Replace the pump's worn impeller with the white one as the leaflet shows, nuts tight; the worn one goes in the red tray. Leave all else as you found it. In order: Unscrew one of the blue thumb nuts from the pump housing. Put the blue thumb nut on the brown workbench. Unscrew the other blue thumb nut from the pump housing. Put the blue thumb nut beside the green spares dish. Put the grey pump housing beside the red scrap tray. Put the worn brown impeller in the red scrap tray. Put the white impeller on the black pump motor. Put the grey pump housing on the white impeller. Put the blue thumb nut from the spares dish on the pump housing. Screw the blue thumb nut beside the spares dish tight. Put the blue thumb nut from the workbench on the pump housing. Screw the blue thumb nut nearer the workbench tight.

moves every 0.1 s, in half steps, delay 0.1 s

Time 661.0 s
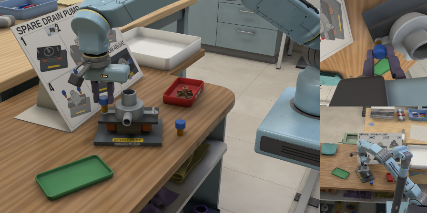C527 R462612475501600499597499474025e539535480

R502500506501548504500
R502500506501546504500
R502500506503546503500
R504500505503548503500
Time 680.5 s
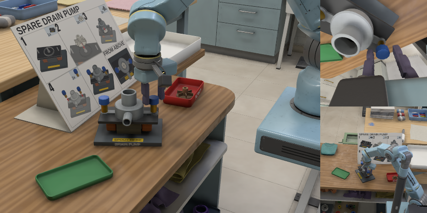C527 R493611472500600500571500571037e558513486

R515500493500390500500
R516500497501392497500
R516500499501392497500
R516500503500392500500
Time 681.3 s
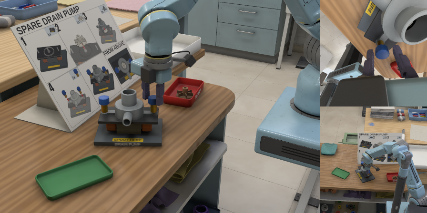C527 R499611472500600500423500563037e557511501

R505500515500392500500
R503500516500392500500
R499500517500390500500
R495500516499392498500
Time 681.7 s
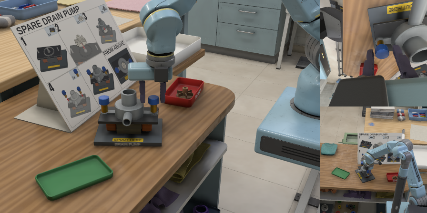C527 R500611475500600500401500485037e555511509

R492500515499390498500
R490500509500408500500
R490500503500430500463
R493502498500456500500
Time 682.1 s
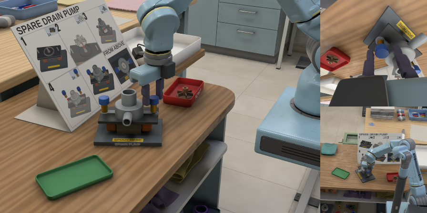C527 R499611478500600500437501422037e552513517

hold
R500498500500498500500
hold
hold
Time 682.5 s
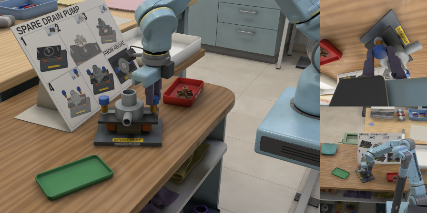C527 R498611478500600500449500414025e551514519

hold
R504498499500530500500
R506500494500572500500
R508500491500598500500
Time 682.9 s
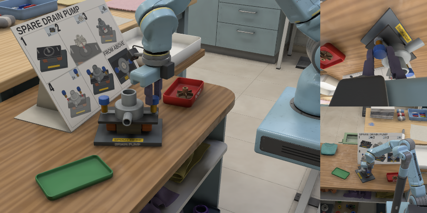C527 R498611477500600500435501424025e551514518

R505500490500604500500
R503500489500604500500e516490457
R501500489500604500500e514490458
R498500488501604502500e509494463
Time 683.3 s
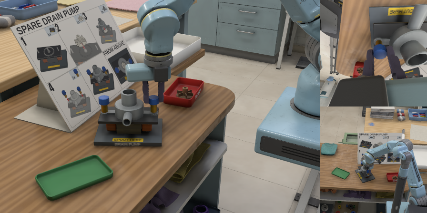C527 R499611475501600500400501493025e554512510

R496500489501604502500e508496466
R493500490501606502500e508498466
R491500490501606502500e508500464
R489500493501604502500e508502464
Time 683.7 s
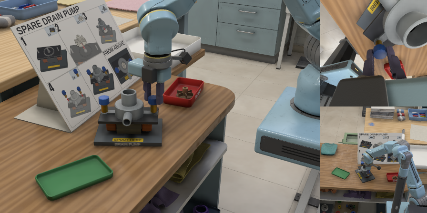C527 R499611473501600500426501567025e556511503

R487500493501602502500e508502464
R486500496501606502500
R485500499501606502500
R485500500501604502500
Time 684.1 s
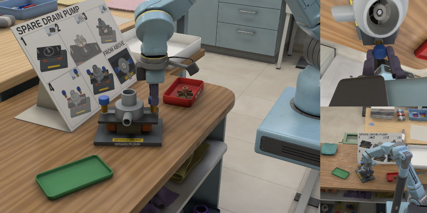C527 R496611471501600499496501600025e557511495

R487500504501602502500
R487500506503602501500
R488500508503604501500
R490500509503604501500
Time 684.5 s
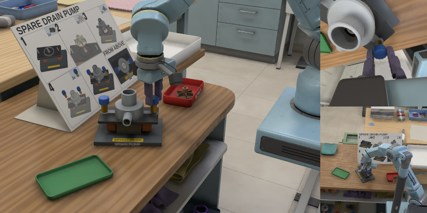C527 R494612472500600499569501573025e558513488

R493500511503604501500
R495500512503604501500
R498500513503606501500
R500500513503606501500
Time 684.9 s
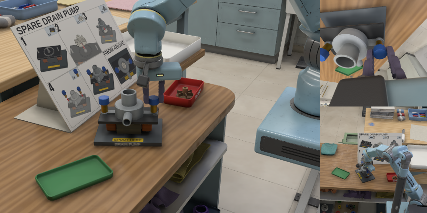C527 R493612474500600499600500502025e560514481

R502500512501606502500
R506500511501604502500
R507498508503604501500
R506498506503578501500
